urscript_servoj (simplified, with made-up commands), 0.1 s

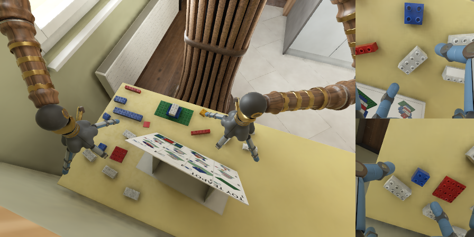R joints 48 83 -121 86 85 -59 -32, 695 -345 757, -1 1 -100, 30 96 0, 105, tips 0 -62 179, 145 0 158, 0 63 178, -146 0 157. L joints 73 56 -120 127 45 -90 35, 435 218 750, 0 0 -100, -88 47 0, 106, tips 0 63 179, 146 0 157, 0 -63 179, -147 0 157. Torso joints 353. Base. Camera 785 94 1493, -43 -16 -89, -35 94 0
right: servoj([0.8437, 1.4532, -2.1041, 1.5012, 1.4831, -1.0322, -0.5580])
right: rq_move(117)
right: set_thumb([0.000, -0.062, 0.179])
right: set_index([0.145, 0.000, 0.158])
right: set_middle([0.000, 0.063, 0.178])
right: set_ring([-0.146, 0.000, 0.157])
left: servoj([1.2743, 0.9739, -2.0990, 2.2129, 0.7930, -1.5733, 0.6137])
left: rq_move(117)
left: set_thumb([0.000, 0.063, 0.179])
left: set_index([0.146, 0.000, 0.157])
left: set_middle([0.000, -0.063, 0.179])
left: set_ring([-0.147, 0.000, 0.157])
set_torso([0.353])
set_base([0.000, 0.000, 0.0000])

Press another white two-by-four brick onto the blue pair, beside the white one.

right: servoj([0.8095, 1.4284, -2.0830, 1.3645, 1.5218, -1.0361, -0.6624])
right: set_thumb([0.000, -0.063, 0.179])
right: set_index([0.145, 0.000, 0.157])
right: set_ring([-0.146, 0.000, 0.158])
left: servoj([1.2754, 0.9744, -2.0983, 2.2143, 0.7942, -1.5735, 0.6140])
left: set_index([0.147, 0.000, 0.157])
left: set_middle([0.000, -0.063, 0.178])
set_base([0.000, 0.000, 0.0001])
